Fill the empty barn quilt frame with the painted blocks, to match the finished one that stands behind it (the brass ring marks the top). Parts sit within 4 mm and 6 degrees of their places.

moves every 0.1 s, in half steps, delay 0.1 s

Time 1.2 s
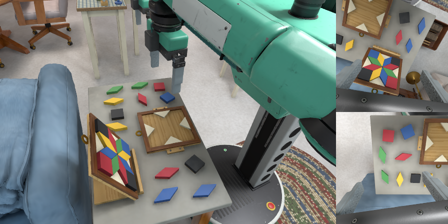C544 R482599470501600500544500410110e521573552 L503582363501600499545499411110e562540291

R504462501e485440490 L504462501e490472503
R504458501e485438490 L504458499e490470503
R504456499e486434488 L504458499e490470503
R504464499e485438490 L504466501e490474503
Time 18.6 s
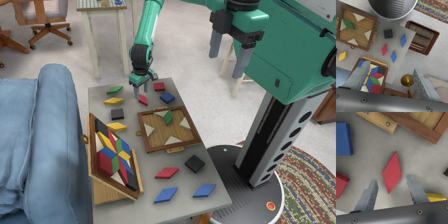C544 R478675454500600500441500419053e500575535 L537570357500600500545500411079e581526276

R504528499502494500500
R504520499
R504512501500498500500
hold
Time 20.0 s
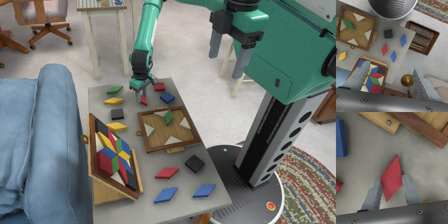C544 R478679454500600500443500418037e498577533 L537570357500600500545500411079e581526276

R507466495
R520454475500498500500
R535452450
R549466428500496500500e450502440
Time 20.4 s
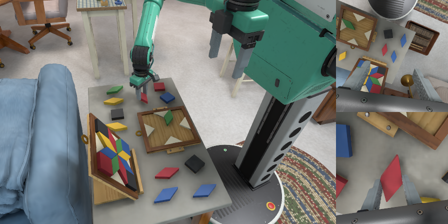C544 R481671450500600500444499417037e498575533 L537570357500600500545500411079e581526276

R559484415500494498500
R559496411502492500500
R559504415500494500500
R553508427498496500500
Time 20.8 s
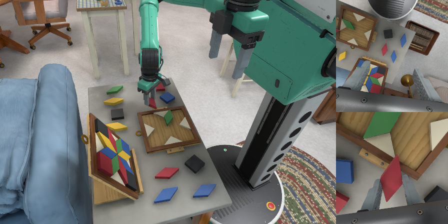C544 R493668432500600501448500415037e486578516 L537570357500600500545500411079e581526276

R542514443500496500500
R527516464e474514442
R515518480
R507512493
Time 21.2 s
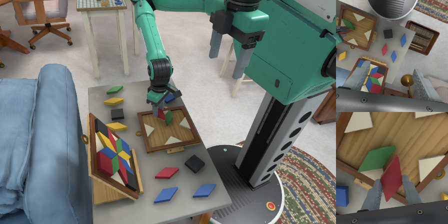C544 R500671421500600501450500414037e481582505 L537570357500600500545500411079e581526276

hold
hold
hold
hold
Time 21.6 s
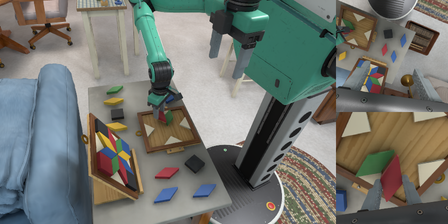C544 R500672421500600500450500414037e481582505 L537570357500600500545500411079e581526276

hold
R502502502
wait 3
R504504499
R504506499
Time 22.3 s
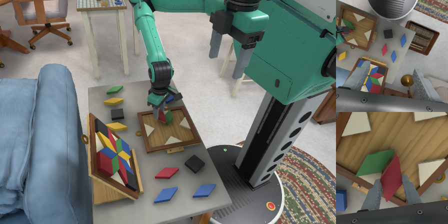C544 R500672421500600500450500414037e481583505 L537570357500600500545500411079e581526276

R504510499
R504512501
R504512501
R506510501
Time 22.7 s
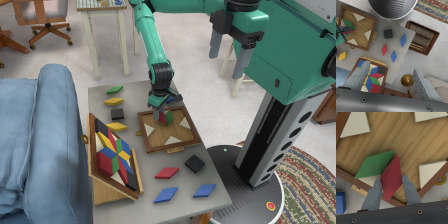C544 R501674421500600500450500414037e481584505 L537570357500600500545500411079e581526276

R506512501
R504514501
R502514500
R504512501
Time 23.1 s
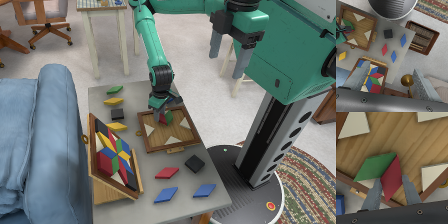C544 R501676421500600501450500414037e481585504 L537570357500600500545500411079e581526276

hold
hold
hold
R502502500500498500510
R502502500500498500508
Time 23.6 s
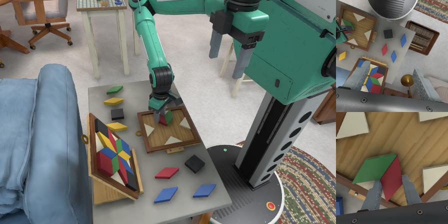C544 R501677421500600500450500413037e481586504 L537570357500600500545500411079e581526276

hold
hold
hold
hold
R504486501
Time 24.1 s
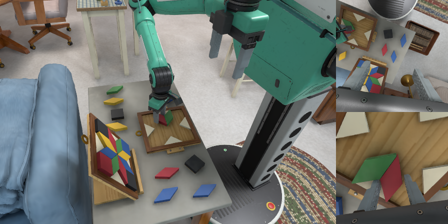C544 R501677421500600500450500413045e481586504 L537570357500600500545500411079e581526276

R498470502
R473462504500488500500
R446464509500476500512
R430474510500470500500
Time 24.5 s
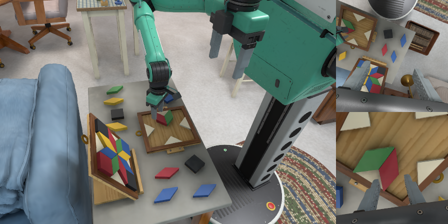C544 R495670421500600500458500409053e482580507 L537570357500600500545500411079e581526276

R426488510500466500516
R428496508502464500500
R432500509502466500500
R434500509500466502500e491488480
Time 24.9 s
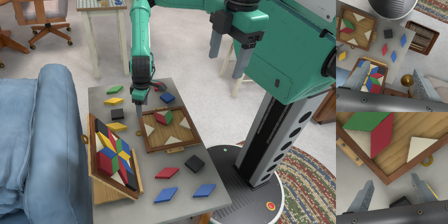C544 R479668423501600500483500401069e482576510 L537570357500600500545500411079e581526276

R434500509500464502500
R432502510502464500500
R430506510502466500500
R434512507500470500500
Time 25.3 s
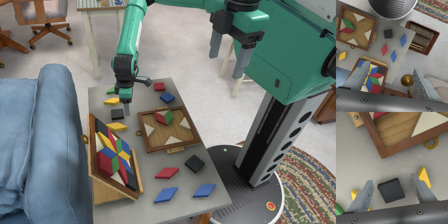C544 R463669425500600500510500401069e482574509 L537570357500600500545500411079e581526276

R445518506500476500500
R467520505500484502500
R487520504500492502500
R498512502
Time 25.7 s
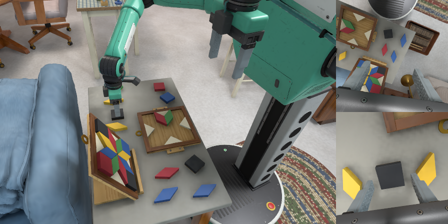C544 R454673426500600500523500403069e481575507 L537570357500600500545500411079e581526276

hold
hold
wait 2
R502510502
R502520502
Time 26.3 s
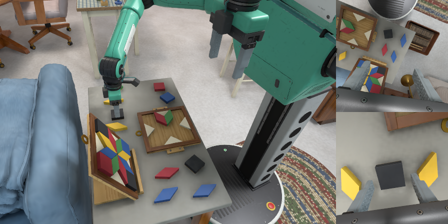C544 R454673426500600500523500403069e481576507 L537570357500600500545500411079e581526276

R502526502
R502526502
R502518502
R504510501
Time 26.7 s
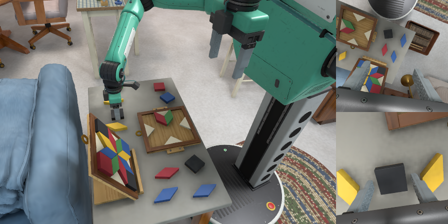C544 R454679426500600500523500403069e481578506 L537570357500600500545500411079e581526276

R504504501
hold
R502500500502500500480
hold
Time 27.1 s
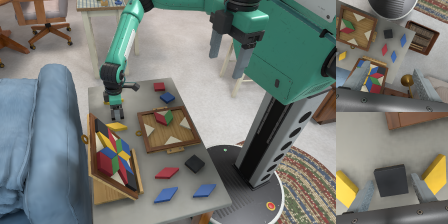C544 R454679427500600500523500403067e481578505 L537570357500600500545500411079e581526276

R504500501500500500500
R504500501
hold
R502500500500500500495
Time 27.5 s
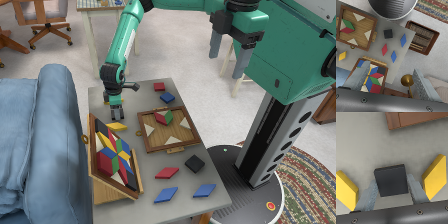C544 R454679426500600500523500403053e481578505 L537570357500600500545500411079e581526276

hold
hold
hold
R504486501
R508470499
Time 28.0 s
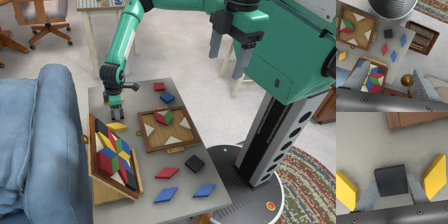C544 R454679427500600500523500403053e481578506 L537570357500600500545500411079e581526276

R527456496
R551450493500498500500
R574462492e497486495
R592480489500498500500
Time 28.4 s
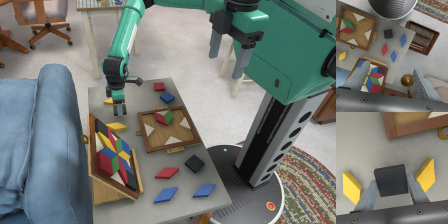C544 R461669426500600500524500403053e482574509 L537570357500600500545500411079e581526276

R597496488500496500500
R595504487
R580510489
R564514493
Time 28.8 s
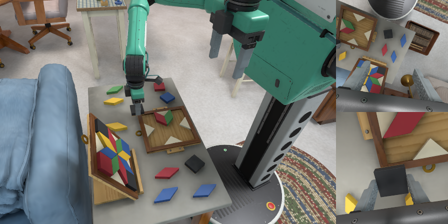C544 R481668423500600500525500403053e482575509 L537570357500600500545500411079e581526276

R541518496500498500500
R523518497
R510510499
hold
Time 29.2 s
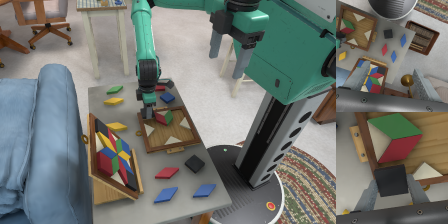C544 R488672422500600500526500403053e481578507 L537570357500600500545500411079e581526276

hold
R504502499
R507506495
R507510497
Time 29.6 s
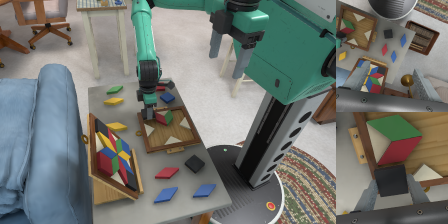C544 R489672422500600500526500403053e481578507 L537570357500600500545500411079e581526276

R504512499
R504512501
R506510501
R506512501e491500479
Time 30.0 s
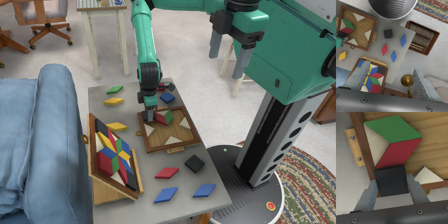C544 R489675421500600500526500403053e481579506 L537570357500600500545500411079e581526276

R504514501e491502479
R502512500e494510483
R502510502
R502506502
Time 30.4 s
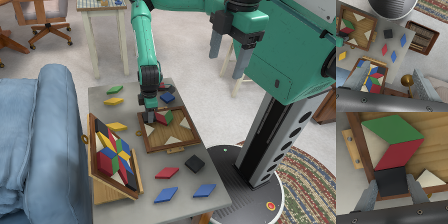C544 R489677421500600500526500403053e481580505 L537570357500600500545500411079e581526276

hold
R504502501
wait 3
R504502501500500500510
R504502501500500500508
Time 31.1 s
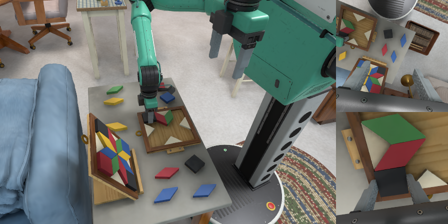C544 R490677422500600500526500403053e481580505 L537570357500600500545500411079e581526276

hold
hold
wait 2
R502486500
R498470498
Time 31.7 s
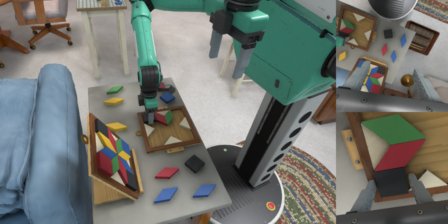C544 R490676422500600500526500403061e481580505 L537570357500600500545500411079e581526276

R475462488
R449462479500498500496
R426472469
R416488466502498500496
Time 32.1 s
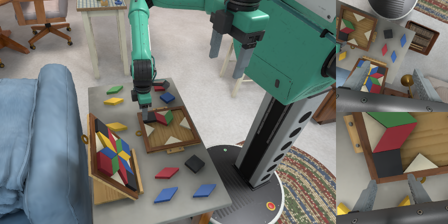C544 R479669417500600500527500404057e479575503 L537570357500600500545500411079e581526276

R412498463e478500438
R416502464500498500500e480504439
R432508470e484510443
R449516479500498502500
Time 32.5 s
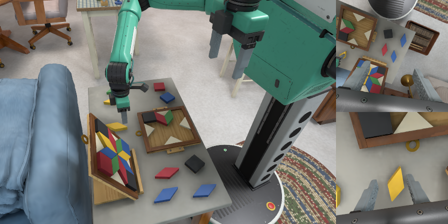C544 R461669409501600500528500404053e476575494 L537570357500600500545500411079e581526276

R467518487
R487516494
R498510500
R502504500
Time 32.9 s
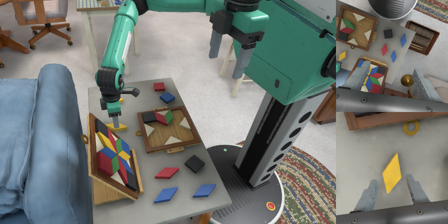C544 R456672408500600500529500404053e476576491 L537570357500600500545500411079e581526276

hold
hold
R502510500
R504520501
R504526501
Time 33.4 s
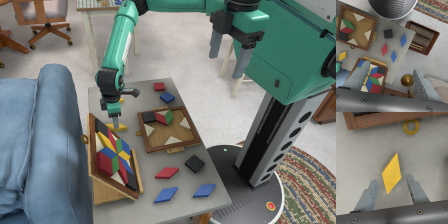C544 R456674407500600500529500404053e476578491 L537570357500600500545500411079e581526276

R504526501
R504518503
R502510502
hold
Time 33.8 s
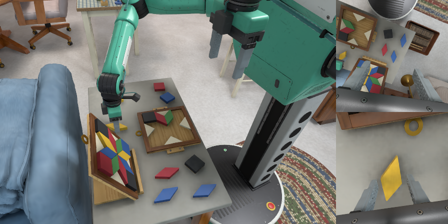C544 R456678407500600500529500404053e476580490 L537570357500600500545500411079e581526276

hold
R504500501500500500480
hold
hold
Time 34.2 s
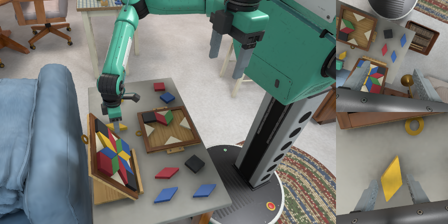C544 R456678407500600500529500404039e476580490 L537570357500600500545500411079e581526276

hold
hold
R504500501500500500495
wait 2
R502484500
R508466501
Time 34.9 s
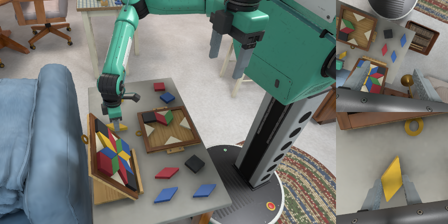C544 R456677407500600500529500404037e476579490 L537570357500600500545500411079e581526276

R534456505
R564454505500502500500
R590470509
R604486509e500500500
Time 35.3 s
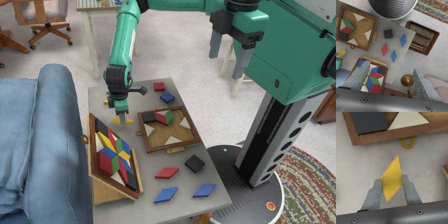C544 R468668409500600500528500404037e477575495 L537570357500600500545500411079e581526276

R608498509500502500500e499506494
R602502508e497510490
R592508509500502498500
R576512507
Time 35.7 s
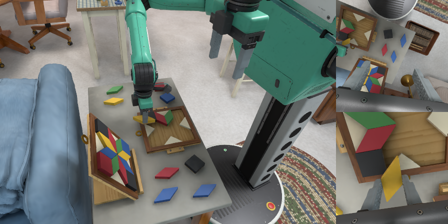C544 R490668411500600500527500404037e477576496 L537570357500600500545500411079e581526276

R550516505
R528516504
R514510502
hold
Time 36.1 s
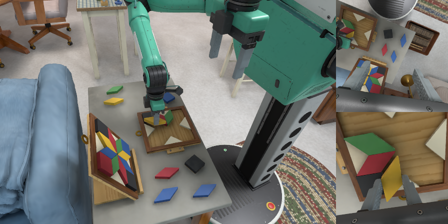C544 R497671411500600500526500404037e477579495 L537570357500600500545500411079e581526276

hold
hold
R504504501
R506506501
R506510501
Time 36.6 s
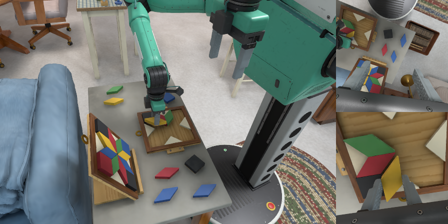C544 R497671411500600500526500404037e477579495 L537570357500600500545500411079e581526276

R504512501
R502512502
R503512505
R503512505
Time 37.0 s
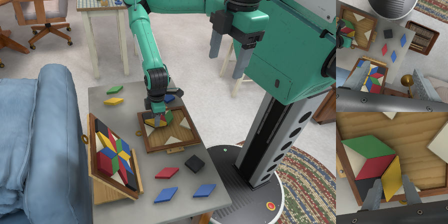C544 R497674412500600500526500404037e477581495 L537570357500600500545500411079e581526276

R504512503
hold
hold
hold
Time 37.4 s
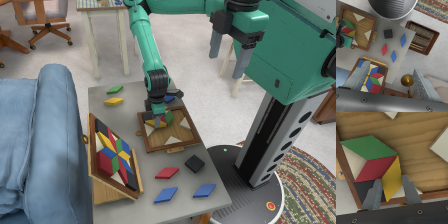C544 R497675412500600500526500404037e477582495 L537570357500600500545500411079e581526276

R502502500500500500510
R502502500500500500508
hold
hold
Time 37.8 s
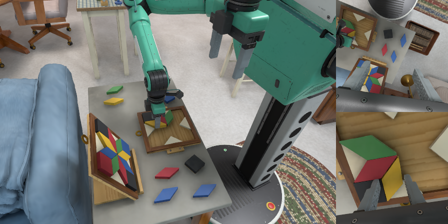C544 R497675412500600500526500404045e477582495 L537570357500600500545500411079e581526276

hold
hold
R504484501
R497470504
R473468520500506500500
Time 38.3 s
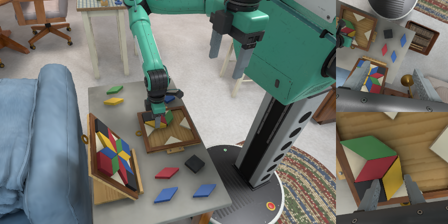C544 R497673412500600500527500404045e477580496 L537570357500600500545500411079e581526276

R446474541502512500504
R428486554502516500500e514474546
R421494559500518502508
R419500561500520502500
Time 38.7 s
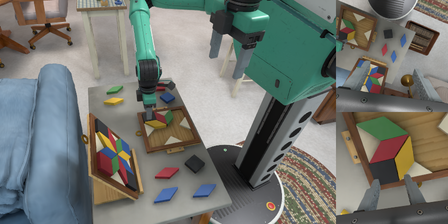C544 R484668421500600500517500401045e482574508 L537570357500600500545500411079e581526276

R419500561500520500500
R419500559500520500500
R421502559502520500500
R423502558502520500500
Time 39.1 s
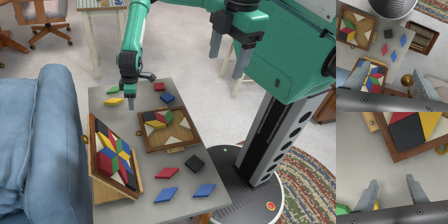C544 R466668434500600500502500400053e487573518 L537570357500600500545500411079e581526276

R425504556500518502500
R437508548500514502500e493504489
R450514537502510500500e488502482
R471516522502506500500
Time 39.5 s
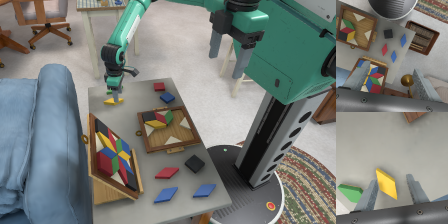C544 R450669445500600500489500401053e489572522 L537570357500600500545500411079e581526276

R486516510
R497510504500500502500
hold
hold
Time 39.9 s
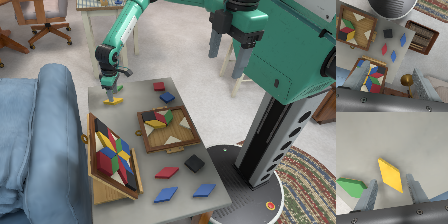C544 R447672447500600500487500401053e489573521 L537570357500600500545500411079e581526276

hold
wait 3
R504500499
hold
hold
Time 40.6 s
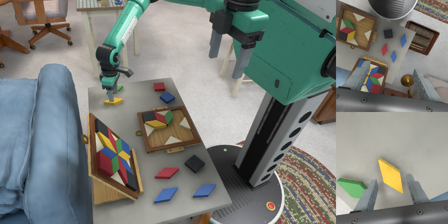C544 R447672447500600500487500401053e489573521 L537570357500600500545500411079e581526276

hold
R504510501
R504522503
R502528502
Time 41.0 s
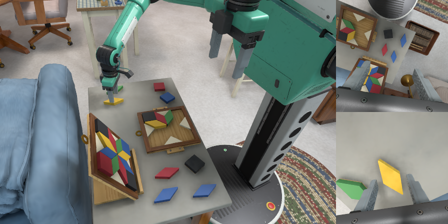C544 R447675447500600500487500401053e488574521 L537570357500600500545500411079e581526276

R502528502
R504520501
R504512499
hold
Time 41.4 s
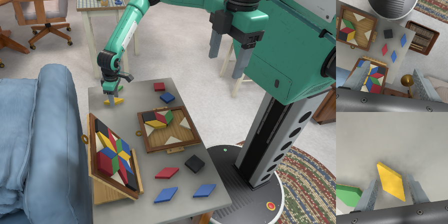C544 R447679447500600500487500401053e488576519 L537570357500600500545500411079e581526276

hold
R502500502500500500480
hold
hold
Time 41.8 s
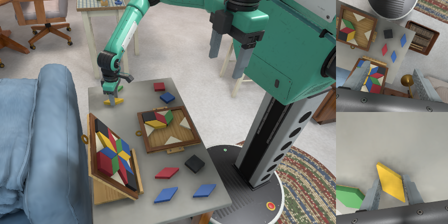C544 R447679448500600500487500401037e488576519 L537570357500600500545500411079e581526276

hold
hold
R504500499502500500495
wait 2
R502500500
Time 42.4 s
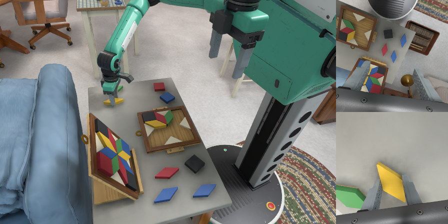C544 R447679448500600500487500401037e487576519 L537570357500600500545500411079e581526276

hold
hold
R504482501
R508462499
R534450487500496500500
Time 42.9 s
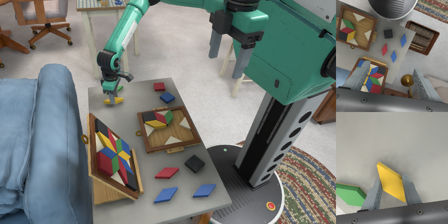C544 R447675448500600500487500401037e488575521 L537570357500600500545500411079e581526276

R566450473500490500500
R588466464500488500500
R601486460500486500500e485498478
R607498459500484500500
